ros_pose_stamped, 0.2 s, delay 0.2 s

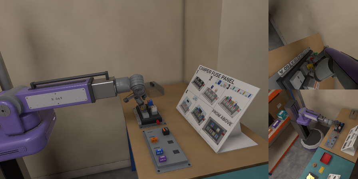R 653 37 80, 38 5 -92, -11 99 1, 5, tips 15 39 122, 23 60 122, 6 56 123, -7 29 64, -17 31 57. Base. Camera 440 -820 530, 18 92 -36, 97 -23 -9
pose: {position: {x: 0.6530, y: 0.0374, z: 0.0796}, orientation: {x: -0.055, y: 0.979, z: 0.014, w: 0.195}}
gripper: {position: 0.0047}
thumb: {thumb_x: 0.0146, thumb_y: 0.0386, thumb_z: 0.1219}
index: {index_x: 0.0232, index_y: 0.0603, index_z: 0.1221}
middle: {middle_x: 0.0062, middle_y: 0.0563, middle_z: 0.1229}
ring: {ring_x: -0.0075, ring_y: 0.0289, ring_z: 0.0643}
little: {little_x: -0.0166, little_y: 0.0309, little_z: 0.0566}
base: {forward: 0.0000, left: 0.0000, turn_left: 0.000}

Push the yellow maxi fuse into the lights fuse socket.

pose: {position: {x: 0.6535, y: 0.0368, z: 0.0726}, orientation: {x: -0.055, y: 0.979, z: 0.014, w: 0.194}}
gripper: {position: 0.0000}
thumb: {thumb_x: 0.0166, thumb_y: 0.0688, thumb_z: 0.1059}
index: {index_x: 0.0212, index_y: 0.0483, index_z: 0.1191}
middle: {middle_x: 0.0043, middle_y: 0.0372, middle_z: 0.1128}
ring: {ring_x: -0.0077, ring_y: 0.0292, ring_z: 0.0627}
little: {little_x: -0.0162, little_y: 0.0309, little_z: 0.0582}
base: {forward: -0.0002, left: 0.0001, turn_left: 0.000}
